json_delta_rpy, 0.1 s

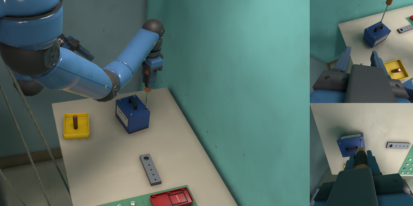R 501 181 239, 0 0 -100, 22 -98 0, 30. L 313 404 211, 74 -37 -56, -51 -86 -10, 55. Base. Camera 64 -897 1076, 31 71 -63, 94 -34 9

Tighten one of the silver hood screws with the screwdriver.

{"right": {"position": {"x": -0.1, "y": 0.8, "z": 0.0}, "rotation": {"roll": 0.1, "pitch": 0.4, "yaw": -12.4}, "grip": 0.00}}
